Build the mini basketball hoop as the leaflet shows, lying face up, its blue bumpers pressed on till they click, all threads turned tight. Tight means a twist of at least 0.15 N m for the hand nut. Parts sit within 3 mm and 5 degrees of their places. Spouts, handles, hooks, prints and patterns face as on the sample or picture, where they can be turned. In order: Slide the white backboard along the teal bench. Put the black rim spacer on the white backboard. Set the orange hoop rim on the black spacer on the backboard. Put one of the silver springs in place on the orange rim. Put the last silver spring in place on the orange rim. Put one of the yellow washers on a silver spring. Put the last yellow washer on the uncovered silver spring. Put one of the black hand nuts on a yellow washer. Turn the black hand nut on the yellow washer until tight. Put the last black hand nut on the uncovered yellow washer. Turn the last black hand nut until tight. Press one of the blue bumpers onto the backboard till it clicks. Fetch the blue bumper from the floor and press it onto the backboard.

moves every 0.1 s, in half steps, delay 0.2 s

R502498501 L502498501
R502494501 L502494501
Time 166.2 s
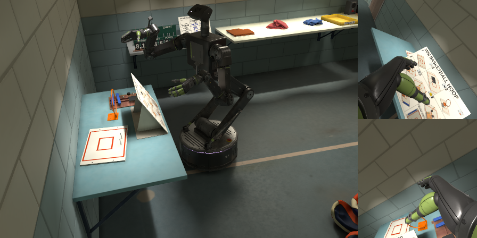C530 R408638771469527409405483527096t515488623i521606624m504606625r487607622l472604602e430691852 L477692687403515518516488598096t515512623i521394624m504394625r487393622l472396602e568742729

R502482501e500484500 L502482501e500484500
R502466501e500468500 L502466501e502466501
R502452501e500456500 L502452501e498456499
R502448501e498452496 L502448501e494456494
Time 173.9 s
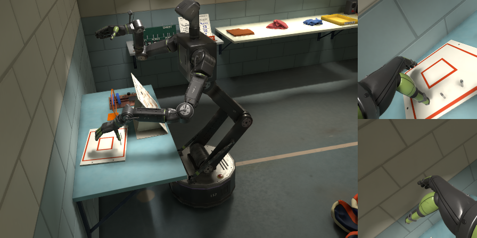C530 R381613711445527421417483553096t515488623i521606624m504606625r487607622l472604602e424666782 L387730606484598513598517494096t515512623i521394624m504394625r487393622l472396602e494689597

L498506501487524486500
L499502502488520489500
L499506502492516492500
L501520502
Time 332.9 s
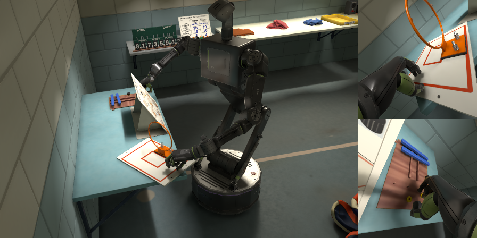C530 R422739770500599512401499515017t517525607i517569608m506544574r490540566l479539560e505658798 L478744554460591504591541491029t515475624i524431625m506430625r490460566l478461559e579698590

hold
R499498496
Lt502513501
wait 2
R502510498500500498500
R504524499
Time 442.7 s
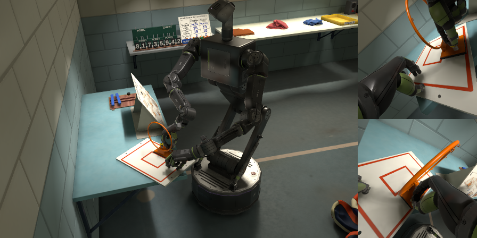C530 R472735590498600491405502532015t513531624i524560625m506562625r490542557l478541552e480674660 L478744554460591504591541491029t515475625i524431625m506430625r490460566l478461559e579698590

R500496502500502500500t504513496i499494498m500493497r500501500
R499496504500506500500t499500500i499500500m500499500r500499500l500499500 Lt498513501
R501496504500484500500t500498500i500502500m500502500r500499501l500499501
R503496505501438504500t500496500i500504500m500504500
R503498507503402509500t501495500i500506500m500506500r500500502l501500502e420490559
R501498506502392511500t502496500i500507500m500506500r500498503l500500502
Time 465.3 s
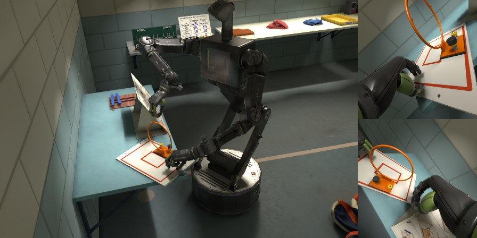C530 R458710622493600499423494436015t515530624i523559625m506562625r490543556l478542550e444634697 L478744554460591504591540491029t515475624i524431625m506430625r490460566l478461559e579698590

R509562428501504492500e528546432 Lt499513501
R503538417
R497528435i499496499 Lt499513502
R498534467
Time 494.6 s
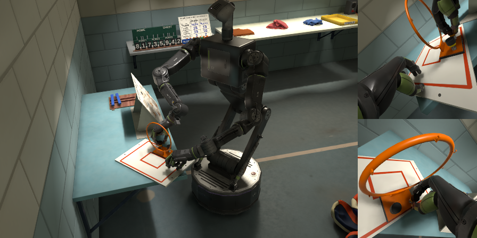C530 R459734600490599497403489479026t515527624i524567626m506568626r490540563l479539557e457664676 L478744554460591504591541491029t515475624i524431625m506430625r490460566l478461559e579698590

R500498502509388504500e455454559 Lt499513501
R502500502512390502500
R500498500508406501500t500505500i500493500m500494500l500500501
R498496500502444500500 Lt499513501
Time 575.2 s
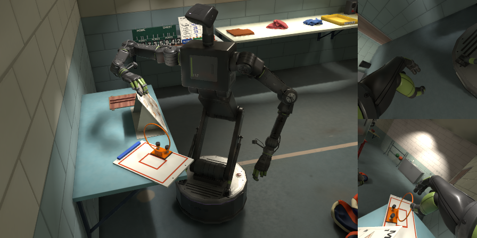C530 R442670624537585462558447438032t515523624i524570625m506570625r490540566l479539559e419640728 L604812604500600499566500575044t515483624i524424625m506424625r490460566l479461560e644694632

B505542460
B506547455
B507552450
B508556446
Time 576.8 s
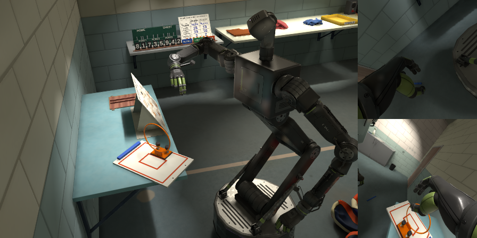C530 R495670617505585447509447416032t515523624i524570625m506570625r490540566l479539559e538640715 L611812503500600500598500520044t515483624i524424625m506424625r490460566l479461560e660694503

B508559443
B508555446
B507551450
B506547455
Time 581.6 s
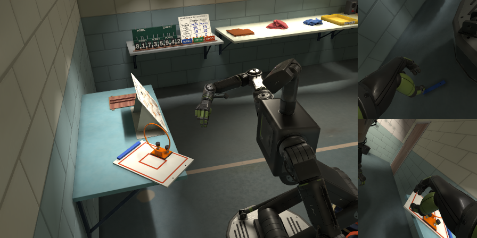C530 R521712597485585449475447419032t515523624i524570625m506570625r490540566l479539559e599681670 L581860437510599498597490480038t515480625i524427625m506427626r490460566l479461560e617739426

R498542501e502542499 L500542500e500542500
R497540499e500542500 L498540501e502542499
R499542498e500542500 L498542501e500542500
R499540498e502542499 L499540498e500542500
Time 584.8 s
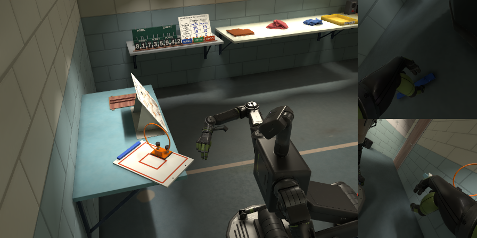C530 R521762597485585450475447419032t515523624i524570625m506570625r490540566l479539559e599733670 L582918436505600498598495479038t515480625i524427625m506427626r490460566l479461560e613796432

L502524499
L500520500
L500512500
Li499499500
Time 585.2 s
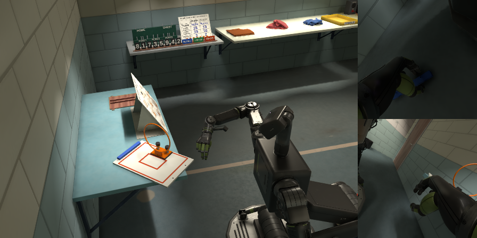C530 R521762597485585450475447419032t515523624i524570625m506570625r490540566l479539559e599733670 L582923436503600499598496479038t515480625i524427625m506427626r490460566l479461560e609802438

hold
Li499498501m500497501
Lt500494500i500503501m500504501
hold
Lt500494500i500504500m500505500
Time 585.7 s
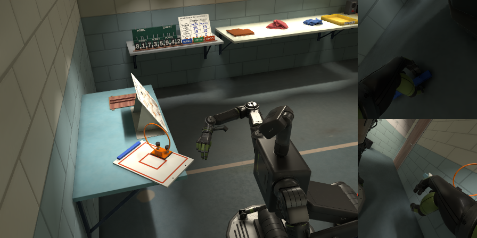C530 R521763597484585449475447419032t515523624i524570625m506570625r490540566l479539559e599733670 L582924436503600499598497479037t515480625i524428625m506428625r490460566l479461560e609802439

Lt500495500i500505500m500505500
Lt500495500i500505500m500506500
Lt500495500i500505500
Lt500495500i500506500m500505500
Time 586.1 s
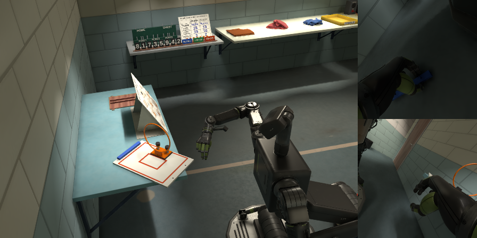C530 R521763597484585449475447419032t515523624i524570625m506570625r490540566l479539559e599733670 L581923436502600499598498479024t515472625i524431626m506434626r490460566l479461560e609802439

Lt500498500i499507500m500506500
Lt500500499i499508499m500501499
Lt500500499i499509499
Li499510499
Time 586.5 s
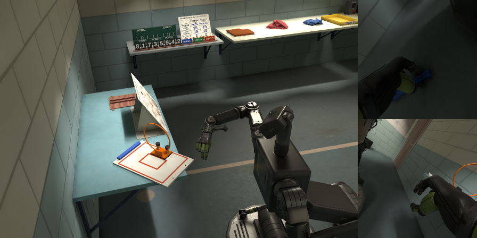C530 R521763597484585449475447419032t515523624i524570625m506570625r490540566l479539559e599733670 L581923436502600499598498479020t515471625i524433627m507438626r490460566l479461560e609802439

hold
Lt500501500i499511498
Li499512498
Li499513498
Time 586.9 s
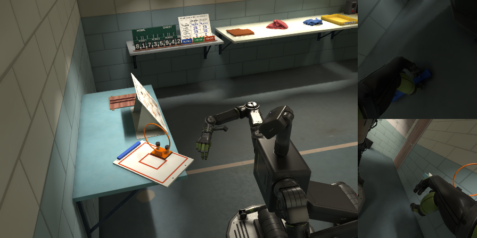C530 R521763597484585449475447419032t515523624i524570625m506570625r490540566l479539559e599733670 L580923436501600499598499480020t515471624i524435627m507436625r490460566l479461560e608802439

Li499513498
Lt500497499i498510497m500501500
Lt501488497i497512495m500504498r500500498l500500498
Lt502481494i496515494m499507497r500500497l501500497
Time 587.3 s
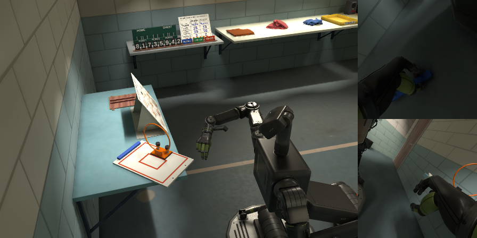C530 R521763597484585449475447419032t515523624i524570625m506570625r490540566l479539559e599733670 L580923436501600499598499480020t515472624i526438628m507437625r490460566l479461560e608802439

Lt502480494i497517494m499508497
L512508500r500500497l501499497
Lr500500497
Lm500508497l500500498
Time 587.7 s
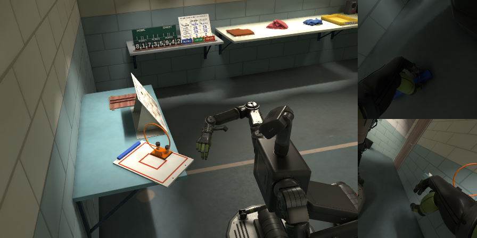C530 R521763597485585449475447419032t515523624i524570625m506570625r490540566l479539559e599733670 L580923436501600499598498480016t514469624i526439627m506438625r490460563l479461557e608802439

Lt503482494r500500497l500500498
hold
Lr500499497l500499498
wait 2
L513506501r499499498l500499498
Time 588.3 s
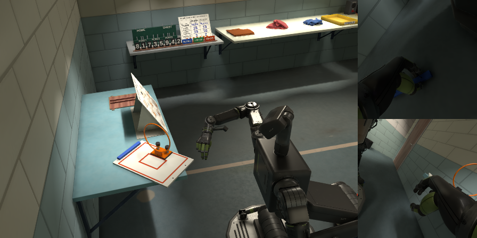C530 R521763597484585449475447419032t515523624i524570625m506570625r490540566l479539559e599733670 L580923436501600499598498480016t514469624i526439627m507438625r490459558l479460553e608802439

L513498501
L511488502
L503476501t504481494i496514495r500498499
L499470498
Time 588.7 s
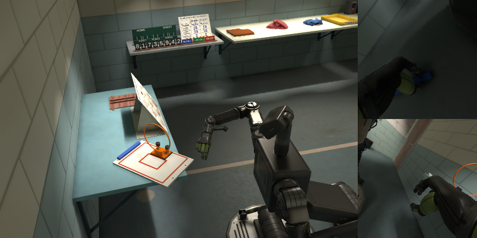C530 R521763597485585450475447419032t515523624i524570625m506570625r490540566l479539559e599733670 L582922436503600499598496479015t513470624i526441627m507438625r490459556l478459551e610800437

L498462494
L498454494
L497452492t506480494m499508496
L497460495
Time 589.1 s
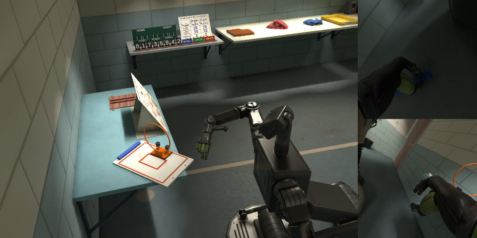C530 R521762597485585450475447419032t515523624i524570625m506570625r490540566l479539559e599733670 L582915436504600498598496479016t513470624i526440627m507438625r490457556l478458551e616792428

L498476497
hold
hold
hold
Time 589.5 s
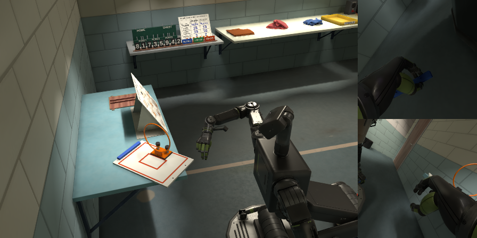C530 R521763597484585450475447419032t515523624i524570625m506570625r490540566l479539559e599733670 L582909435504600498598496479016t514470624i526440627m506439624r490457556l478458551e619788425

hold
hold
L502500499
hold
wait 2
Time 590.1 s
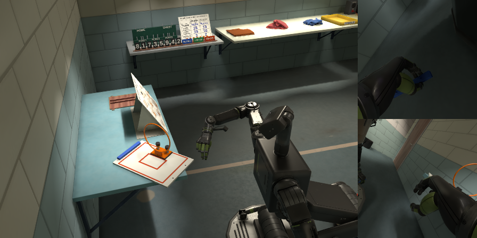C530 R521763597485585450475447419032t515523624i524570625m506570625r490540566l479539559e599733670 L582909435504600499598496479016t514470624i526440627m506439624r490457556l478458551e619788425

R499498498 L500498500
R499492498e502492499 L500492500e496492498
R500482500e502484499 L500482500e496482498
R498474501e502474499 L500474500e497474499
R498468501e500466500 L500466500e500468500
R497460499e500460500 L498458501e502460499
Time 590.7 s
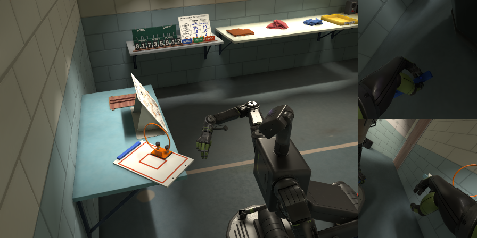C530 R521760597484585450475447419032t515523624i524570625m506570625r490540566l479539559e600730670 L582907435504600499598496479016t514470624i526440627m506439624r490457556l478458551e618784424

R499452498e502458499 L500452500e505454497
R500448500e503458501 L500448500e508450495
R498454501e503460501 L500452500e505454497
R497458499e500460500 L500458500e500458500
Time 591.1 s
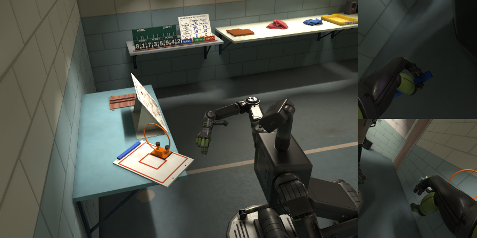C530 R521751597485585450475447419032t515523624i524570625m506570625r490540566l479539559e600721670 L582897435504600498598496479016t514470624i526440627m506439624r490457556l478458551e619774423

R497460499e500458500 L498460501e498460501
R499460498e502458499 L498458501e500458500
R500462500e503458501 L500460500t506479493i496514495e500460500
R498458501e503460501 L502458499e502460499
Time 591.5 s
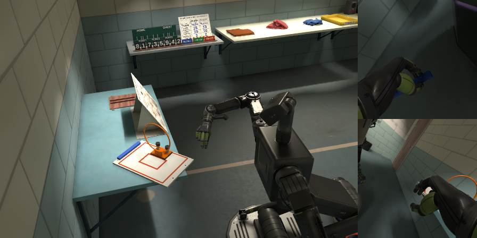C530 R521741597485585450475447419032t515523624i524570625m506570625r490540566l479539559e599712670 L582888435504600498598496479016t514470624i526440627m506439624r490457556l478458551e619765423

R498458501e502460499 L500458500e500460500
R497460499e500460500 L499460498e499460503
R499458498e500456500 L497458499e499460503
R499456498e502456499 L500454500e502456499
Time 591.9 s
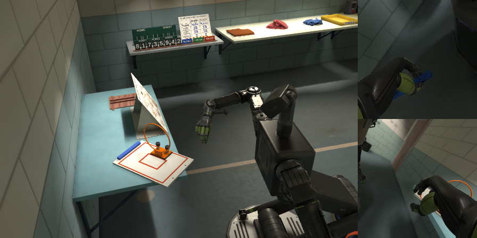C530 R521732597484585450475447419032t515523624i524570625m506570625r490540566l479539559e599703670 L582879435504600498598496479016t515470624i525440627m506439624r490457556l478458551e619757423

R498458501e502456499 L500456500e502458499
R498460501e502458499 L500460500e500460500
R497458499e502460499 L498460501e500460500
R499458498e502462499 L500458500e500460500
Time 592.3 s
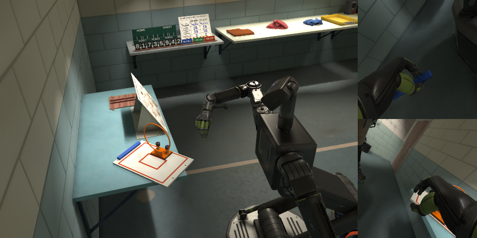C530 R521723597485585450475447419032t515523624i524570625m506570625r490540566l479539559e600694670 L582870435504600498598496479016t515470624i525440627m506439624r490457556l478458551e619747423

R499460498e502460499 L500458500e500458500
R498458501e502458499 L500458500e500458500
R498462501e502458499 L499460498e499462503
R497460499e502456499 L499458498e501460502
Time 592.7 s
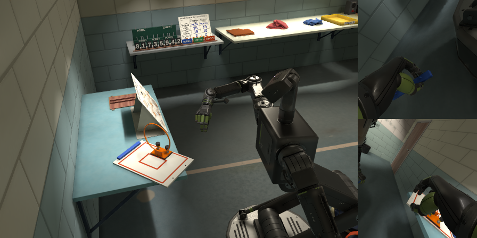C530 R521714597484585450475447419032t515523624i524570625m506570625r490540566l479539559e600685670 L582861435504600498598496479016t515470624i525440627m506439624r490457556l478458551e619738423

R499458498e500458500 L498456501e502458499
R499456498e502460499 L500458500e502458499
R498458501e502460499 L500460500e500460500
R498462501e502460499 L500460500e498462501
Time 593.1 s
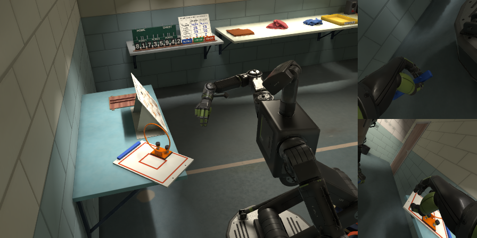C530 R521705597485585450475447419032t515523624i524570625m506570625r490540566l479539559e600676670 L582852435504600499598496479016t515470624i525440627m506439624r490457556l478458551e619730423

R497460499e500458500 L498460501e498460501
R497462499e500458500 L500462500t504479493i497514495m500507497e499462503
R499470498e500460500 L500468500e495468508
R498476501e502468499 L500476500e494476506
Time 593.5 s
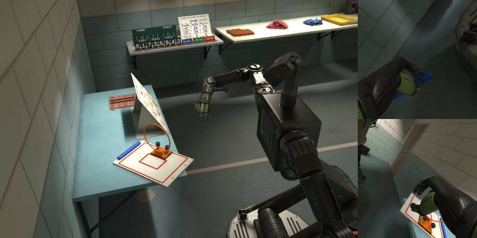C530 R521697597484585450475447419032t515523624i524570625m506570625r490540566l479539559e599667670 L582844435504600499598496479016t515470624i525440627m506439624r490457556l478458551e619721423

R498486501e500482500 L498486501e497488502
Le500496500
hold
R499498498
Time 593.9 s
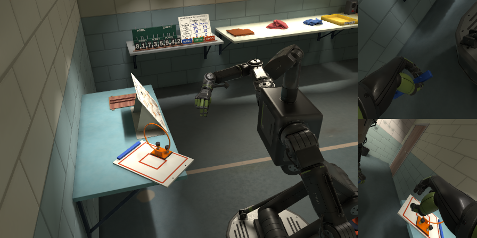C530 R521693597485585450475447419032t515523624i524570625m506570625r490540566l479539559e600663670 L582840435504600499598496479016t515470624i525440627m506439624r490457556l478458551e618718424

hold
hold
R489498486498504494500t500497500i500504500m500503500 L490482504504500500500
R480498468496508486500 L480464513512500500500
R473498458494510483500i500503500 L466444521519498500500
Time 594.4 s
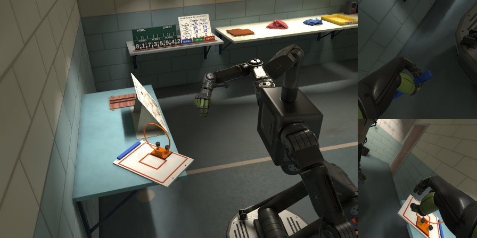C530 R520693596485585449473447419033t515523624i524570625m506571625r490540566l479539559e598663671 L581838436504600500598496479016t515470624i525440627m506439624r490457556l478458551e618717423

R471498454493510481500 L456430528523496499500
R472498452494512480500 L449420532528496499500
R471498450494512480500 L449418535531496500500
R471498450493512478500 L449416535532494501500
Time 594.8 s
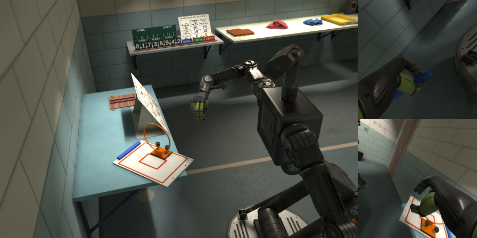C530 R515693586494584447459449424038t515521624i524573626m506573625r490540566l479539559e589665670 L572825442504599516598500481016t515470624i525440627m506439624r490457556l478458551e614707415

R470498453493512478500 L449416535533494500500
R470496453492514479500 L449416535533494500500
R470498453492514479500 L449418535533494500500
R472500452493512478500 L449418535535496499500
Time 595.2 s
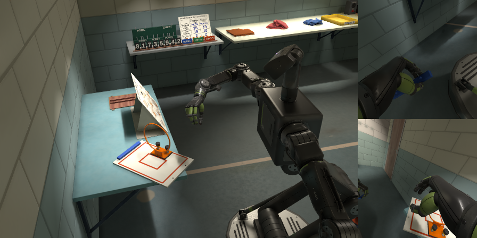C530 R509692575502582443445453431038t515521624i524573626m506573625r490540566l479539559e577668668 L561807450502592539599504486016t515470624i525440627m506439624r490457556l478458551e607696409

R473500453493512478500 L449418535536496501500
R473498453493514478500 L449420535536494501500
R473498453493514478500 L449420535538494500500
R473498453493514478500 L449420535538494500500
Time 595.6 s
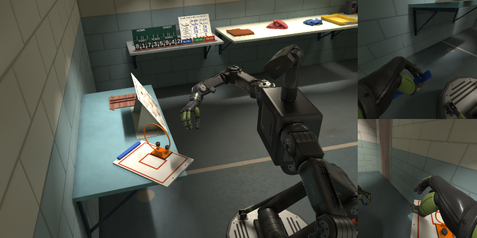C530 R503692565510578438431460439038t515521624i524573626m506573625r490540566l479539559e566670665 L550789459499579562599508491016t515470624i525440627m506439624r490457556l478458551e602689406

R473500453492512476500e448488474 L449418535538494500500
R473500453492512476500 L450420536538494500500
R473498453493514478500 L450420536538494500500
R475498452493514478500 L450420536536494501500
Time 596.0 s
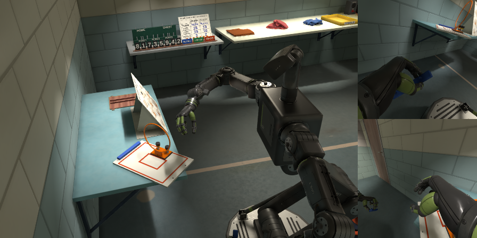C530 R498692554517572433420470448038t515521624i524573626m506573625r490540566l479539559e555668659 L538771467496559581600509498016t515470624i525440627m506439624r490457556l478458551e599686405

R474498455493512478500 L450420536536494501500t504479493i497513496
R474500455493512478500 L450422536538494500500
R473500453493514478500 L451422538538494500500
R475500452493514478500 L451420538536494501500
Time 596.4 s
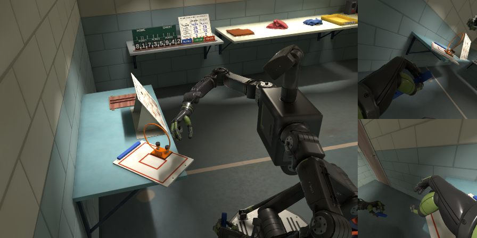C530 R493692545521567429412481456038t515520624i524573626m506573625r490540566l479539559e547666654 L529756474493538592599509504016t515470624i525440627m506439624r490457556l478458551e598686405

R476498454494512480500 L451420538536494501500
R474498455493512481500 L449420539536494501500
R474498455493512481500e465482460 L450420541535494499500
R477500460495510482500e469478458 L450420541533494500500
